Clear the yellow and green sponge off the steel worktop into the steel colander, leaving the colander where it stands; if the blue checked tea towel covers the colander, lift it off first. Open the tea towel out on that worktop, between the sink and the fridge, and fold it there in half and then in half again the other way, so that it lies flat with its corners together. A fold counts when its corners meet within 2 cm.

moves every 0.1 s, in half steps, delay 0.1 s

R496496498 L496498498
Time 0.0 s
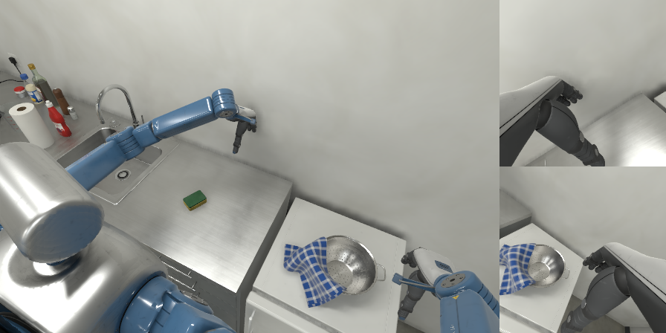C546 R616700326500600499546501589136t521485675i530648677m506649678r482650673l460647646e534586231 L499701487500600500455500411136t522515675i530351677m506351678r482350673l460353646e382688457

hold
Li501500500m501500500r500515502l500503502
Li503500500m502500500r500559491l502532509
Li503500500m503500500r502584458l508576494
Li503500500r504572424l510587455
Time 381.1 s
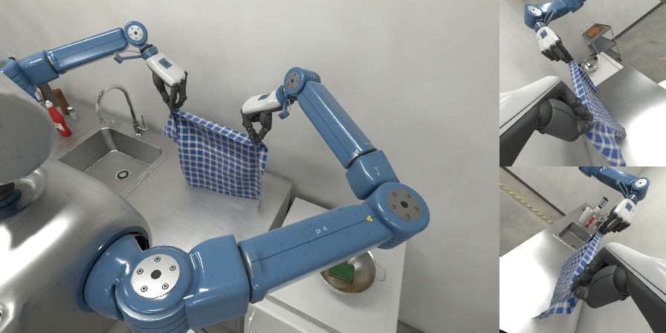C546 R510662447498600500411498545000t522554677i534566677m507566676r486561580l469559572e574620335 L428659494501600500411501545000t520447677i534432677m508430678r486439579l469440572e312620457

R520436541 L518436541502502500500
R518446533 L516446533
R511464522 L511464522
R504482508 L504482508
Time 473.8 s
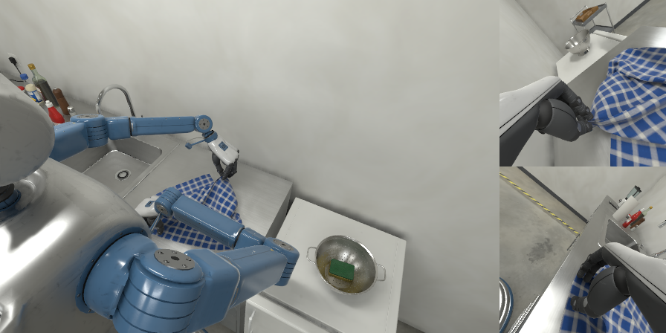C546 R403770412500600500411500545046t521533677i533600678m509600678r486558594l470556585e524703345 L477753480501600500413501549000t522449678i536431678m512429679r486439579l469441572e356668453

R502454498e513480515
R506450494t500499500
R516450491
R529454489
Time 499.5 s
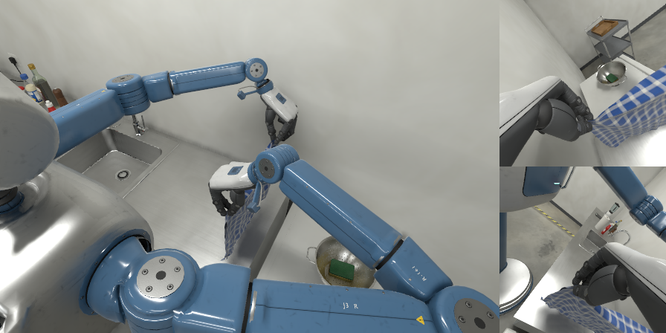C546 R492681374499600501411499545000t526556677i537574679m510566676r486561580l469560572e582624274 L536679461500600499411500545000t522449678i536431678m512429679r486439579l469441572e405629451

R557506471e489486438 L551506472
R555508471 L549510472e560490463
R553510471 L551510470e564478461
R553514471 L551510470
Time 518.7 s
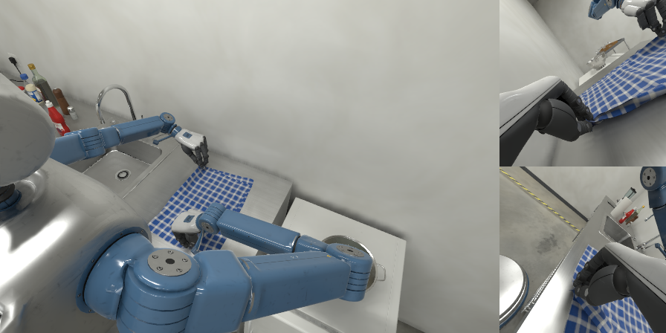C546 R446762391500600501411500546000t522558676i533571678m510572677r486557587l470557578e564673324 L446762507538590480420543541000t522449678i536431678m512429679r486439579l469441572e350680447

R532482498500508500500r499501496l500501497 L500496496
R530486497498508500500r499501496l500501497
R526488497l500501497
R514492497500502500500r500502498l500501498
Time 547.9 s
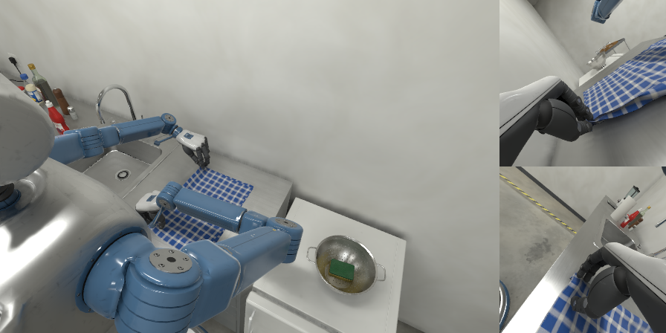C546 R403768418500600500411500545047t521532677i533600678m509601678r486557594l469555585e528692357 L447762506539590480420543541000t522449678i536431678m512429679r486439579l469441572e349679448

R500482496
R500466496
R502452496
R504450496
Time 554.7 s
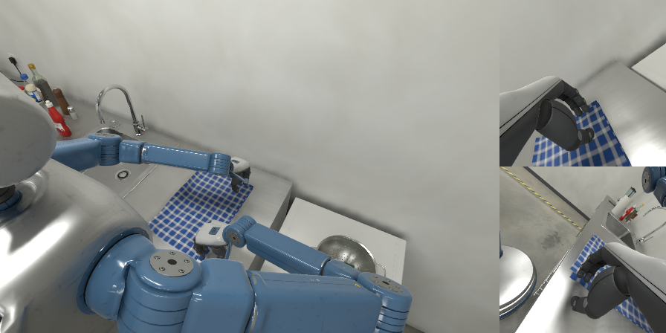C546 R469764379500600500411500545047t521532677i533600678m509601678r486557594l469555585e573663301 L495754464500600502454502411040t521464677i533403678m509402678r486443593l470444584e368683444

hold
hold
R494498500 L494500500
hold
hold
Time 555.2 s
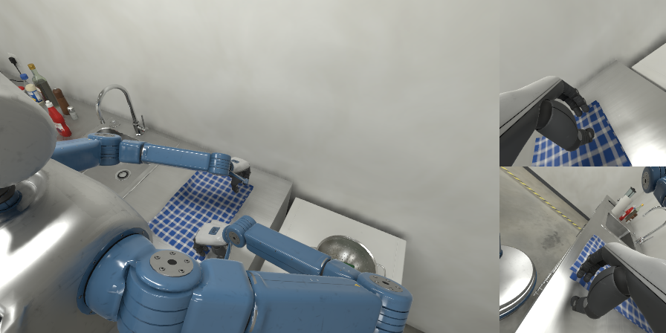C546 R469764379500600500411500545047t521532677i533600678m509601678r486557594l469555585e573664301 L495754465500600501454501411040t521464677i533403678m509402678r486443593l470444584e367683444

hold
R498504498 L498516496e508502498
R498512498 L498534492
R498516498 L498540492
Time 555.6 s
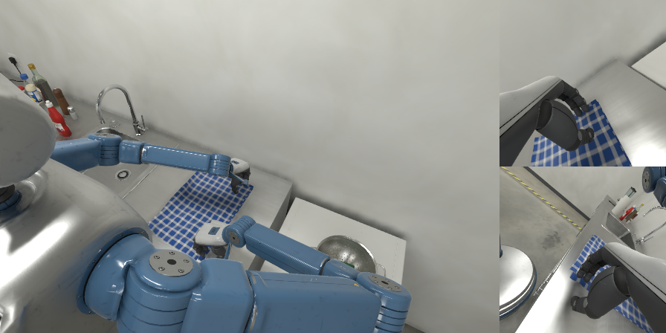C546 R469764379500600500411500545047t521532677i533600678m509601678r486557594l469555585e573664301 L495757464500600501454501411040t521464677i533403678m509402678r486443593l470444584e368683444

R498514498 L496532494
R498514498 L496526496
R496516498 L496522496
R496516498 L498520496
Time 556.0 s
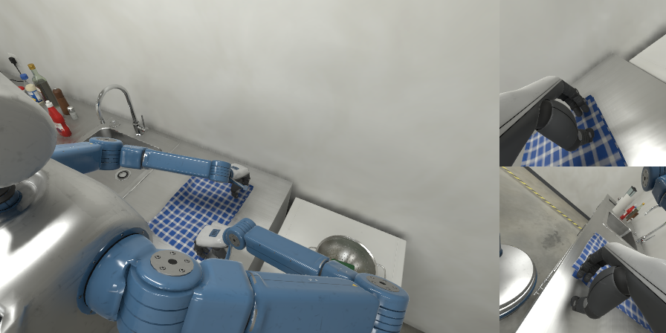C546 R469768379500600500411500545047t521532677i533600678m509601678r486557594l469555585e572665301 L495764464500600501454501411040t521464677i533403678m509402678r486443593l470444584e368686441

R498512498 L498518500
L500510504
R498502498i501500500 L500502506
L502496506
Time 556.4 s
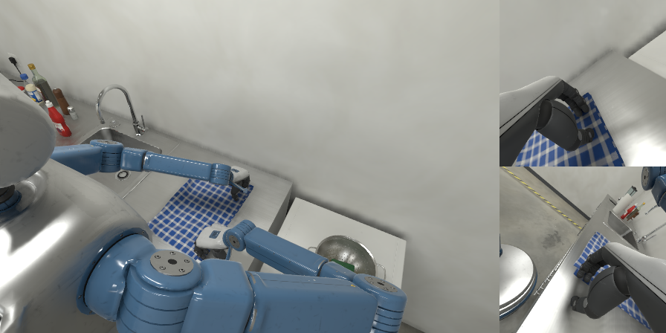C546 R469770379500600500411500545046t522533677i533600678m509601678r486557594l469555585e572666301 L495768464500600501454501411040t521464677i533403678m509402678r486443593l470444584e369688440

L502496508e510492504
Ri500501500 L502498508e512492503
Rt499501500 L500498508
L500498508
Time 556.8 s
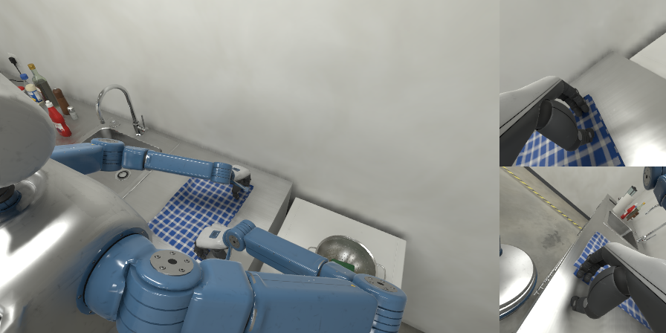C546 R469770379500600500411500545046t522533677i534600678m509601678r486557594l469555585e572666301 L496768466500600501454501411040t521464677i533403678m509402678r486443593l470444584e370687441

L500496508
L500498504
hold
hold
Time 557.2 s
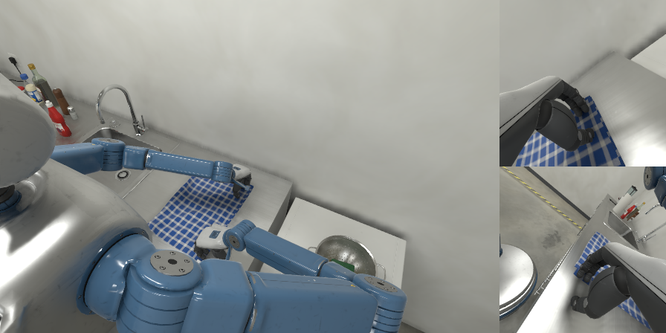C546 R469770379500600500411500545046t521533677i534600678m509601678r486557594l469555585e572666301 L497768467500600501454501411040t521464677i533403678m509402678r486443593l470444584e370686441

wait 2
L500498502
L502498504
L504498506
L502500506
L502498506
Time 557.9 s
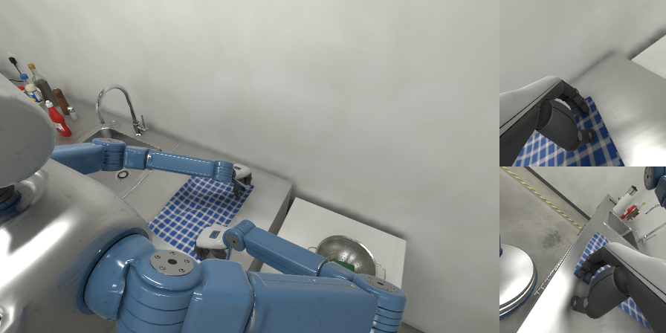C546 R469770379500600500411500545046t521533677i534600678m509601678r486557594l469555585e572666301 L498768468500600501454501411040t521464677i533403678m509403678r486443593l470444584e372686441

L502498504
L502500502
hold
Rt499500500 Li501499500
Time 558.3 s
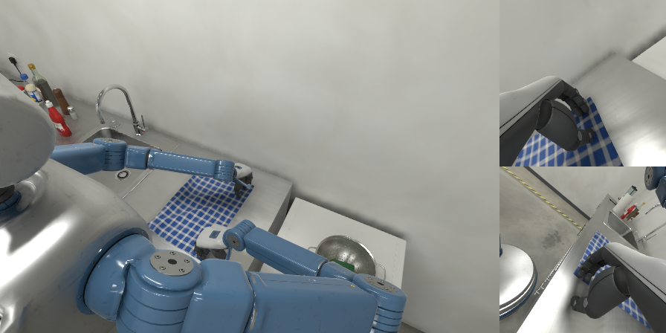C546 R469770379500600500411500545046t521533677i534600678m509601678r486557594l469555585e572666301 L498768469500600501454501411040t521465677i533404678m509403678r486443593l470444584e372686440

hold
L498496500i501498500
R498490498 L498482500
R496476498 L498464500i500499500
R494466500 L496450500
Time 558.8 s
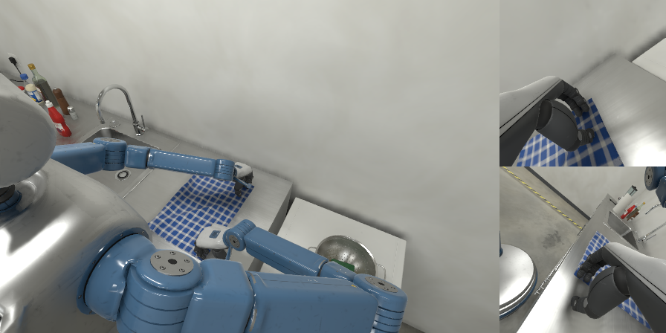C546 R469769379500600500411500545046t521533677i534600678m509601678r486557594l469555585e572666301 L499766469500600501454501411041t521464677i534402678m509403678r486443593l470444584e372686441

R488464503t501500500 L492446498t500502500i499499500m500498500e499478516
R475472511 L480450497t500503500i499498500m500497500e489478519
R459482520 L466458494498500500500e475484517
R449490526 L441472489i500499500m500499500e453492512
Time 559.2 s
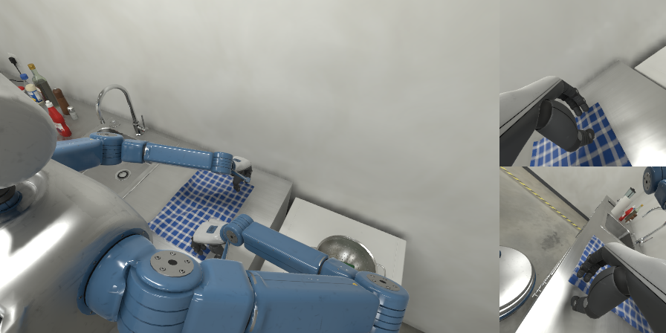C546 R466763381500600500411500545046t521533677i534600678m509601678r486557594l469555585e572665302 L496755468500600502455502411045t521466677i533401678m509400678r486443593l470444584e369682444

R443494529 L421486488e432496509
R443494529 L411496484e424498506
R445496527 L409500482e422498504
R453496524 L409500480e422496502
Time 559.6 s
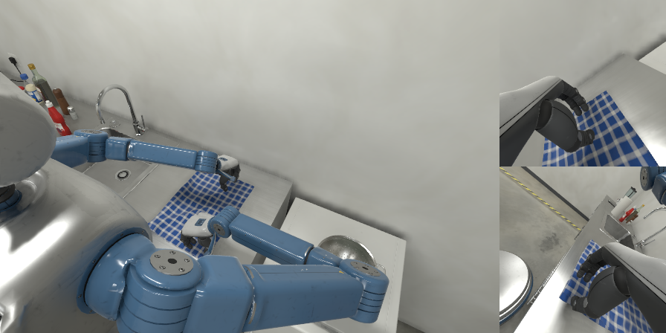C546 R455761387500600500411501545046t521533677i534600678m509601678r486557594l469555585e568671312 L480752466501600502455502411046t521467676i533400678m509400678r486443593l470444584e355681446

R461502518 L409502480e422496500
R475506511 L409500482e422492498
R486512507 L409502482e422490494
R494514502 L411500482e422486492
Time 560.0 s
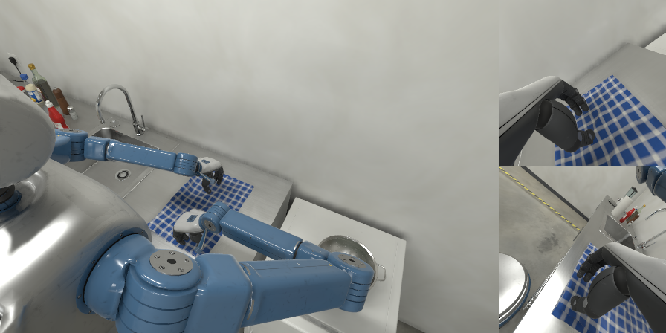C546 R448763391501600500411501545046t521533677i534600678m509601678r486557594l469555585e563676320 L462753462501600502455502411046t521467676i533400678m509400678r486443593l470444584e337680446

R496518498 L411500480e423484490
R498518496 L413500480e425484488
R500518498 L419502482e429482487
R500518498 L435502487
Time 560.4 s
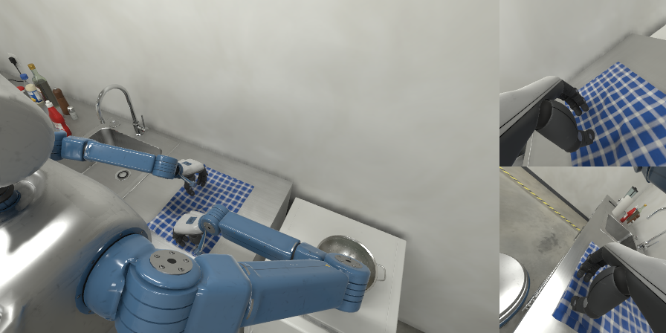C546 R447767391500600500411500545046t521533677i534600678m509601678r486557594l469555585e562678320 L443752458501600502455502411046t521467676i533400678m509400678r486443593l470444584e319677443

R500516498 L455502490
R504508496 L478500493
R508502496
R510498494 L500498498
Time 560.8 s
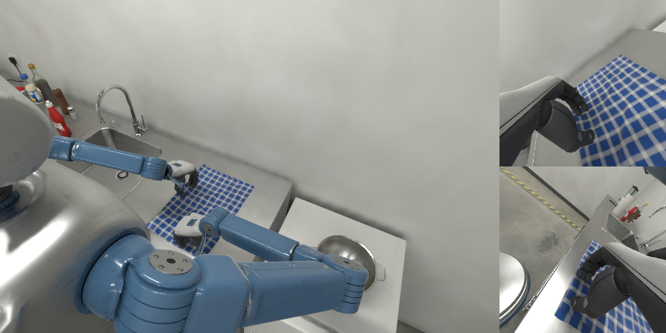C546 R448769391500600500411500545046t521533677i534600678m509601678r486557594l469555585e562679319 L435753457501600501454501411046t521467676i533400678m509400678r486443593l470444584e309674441

R510498492
R510498492
R508500492
R508500494
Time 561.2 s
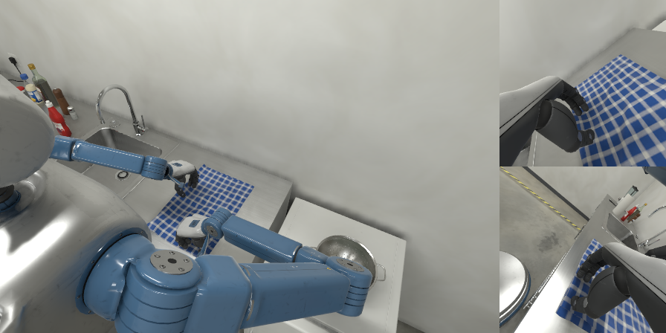C546 R450769390500600500411500545046t521533677i534601678m509601678r486557594l469555585e563678318 L435753457500600501454501411046t521467676i533400678m509400678r486443593l470444584e309674441

R508498494
Ri500499500
hold
hold
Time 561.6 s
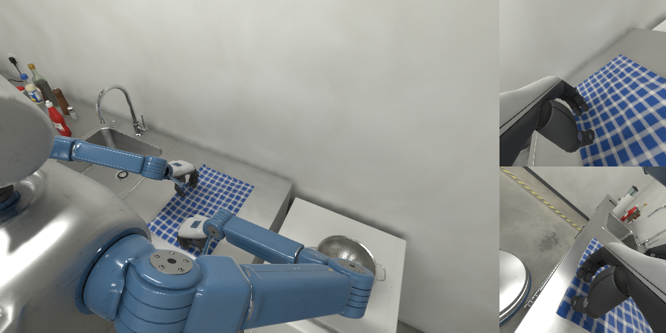C546 R451769389500600500411500545046t521533677i534600678m509601678r486557594l469555585e563677316 L435753457500600501454501411046t521467676i533400678m509400678r486443593l470444584e310674441

hold
hold
R500500496
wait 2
R500498498
L500498498
hold
R500496498 Lt500502500i500498500m500498500
R500482498
R500466498 L498500500
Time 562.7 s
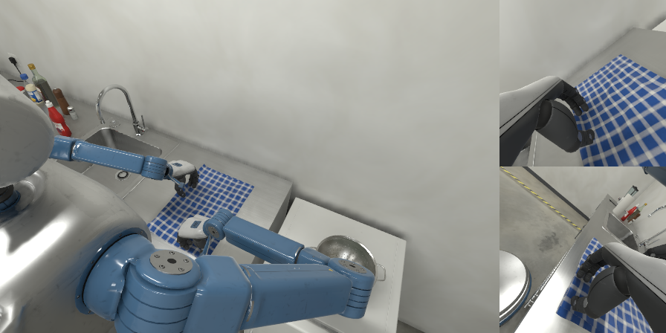C546 R451769389500600500411500545046t521533677i534600678m509601678r486557594l469555585e563677316 L435753457500600501454501411046t521467676i533400678m509399678r486443593l470444584e310674441

R500454498 L496500500
R502450500t500498500i500502500m500501500e512472509 L494502500
R506456506500506500500m500502500e510476508 L494502500
R511466514500514500500 L492502502
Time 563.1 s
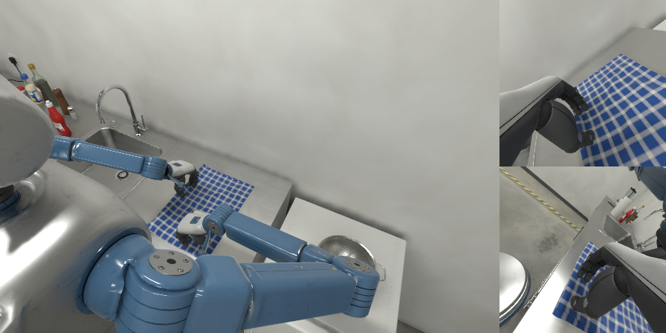C546 R451759390500600501411500546047t521532677i534601678m509601678r486557594l469555585e566672317 L435753457500600501454501411049t521469676i533398678m509398678r486443593l470444584e309674441

R515478515498522500500 L492502502
R517484519500530500500 L494502502
R519490523500536500500 L494504500
R521492525502536500500 L494502500
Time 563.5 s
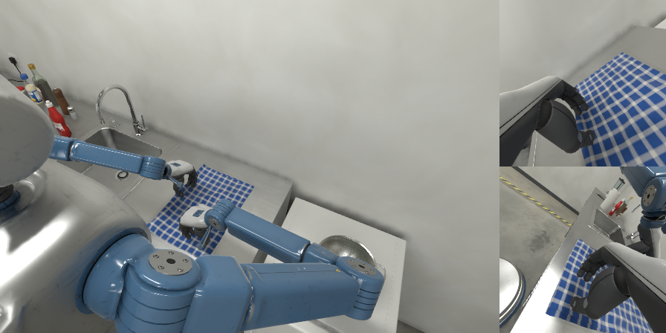C546 R454756393500600500419500559050t521531677i534602678m509602678r486557594l469555585e566673314 L433754458500600501454501411049t521469676i533398678m509398678r486443593l470444584e308674440

R523492527502536500500 L492502502
R523494529502536500500 L492502502
R525494531502536500500 L494504502
R523494531502536500500 L494504502
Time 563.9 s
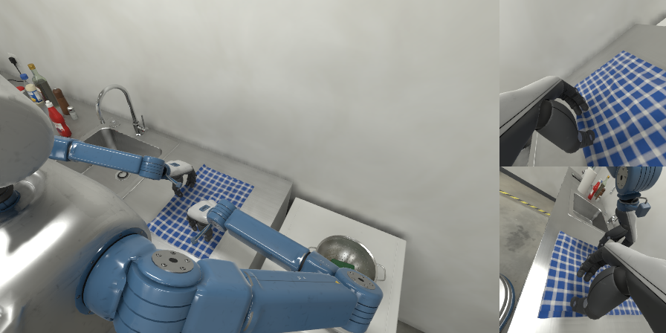C546 R459754399500600500438500578050t521531677i534602678m509603678r486557594l469555585e565678309 L432755459500600501454501411050t521469676i533398678m509398678r486443593l470444584e306673440

R523494529502536498500 L494502502
R523496529500536498500 L492502502
R523494529500538498500e482524507 L492502502
R523494529502538498500e482522509 L492504502
